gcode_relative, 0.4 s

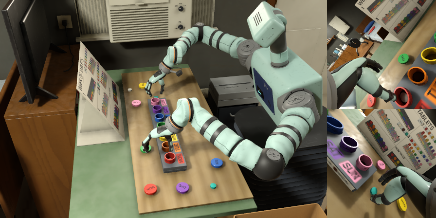R 558 -233 41, -2 0 -100, 100 9 -2, 37, tips 13 14 105, 18 64 105, 4 64 105. L 612 208 90, 0 0 -100, -98 18 0, 70, tips 12 2 105, 18 -81 105, 3 -81 105. Base. Camera 734 1069 871, -13 -81 -57, -99 17 -1

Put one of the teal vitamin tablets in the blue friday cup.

T1 G91 G1 X-0.2 Y-0.5 Z-19.4 A0.0 B0.0 C0.0 S15.4
T1 M100 (thumb) -0.1 12.4 0.0
T1 M100 (index) 0.0 -11.3 0.1
T1 M100 (middle) 0.0 -12.6 0.0
T2 G91 G1 X-31.6 Y26.1 Z-1.5 A0.1 B0.1 C1.9 S48.1
T2 M100 (thumb) -0.3 -11.5 -0.2
T2 M100 (index) 0.1 12.3 0.1
T2 M100 (middle) 0.6 12.7 0.0
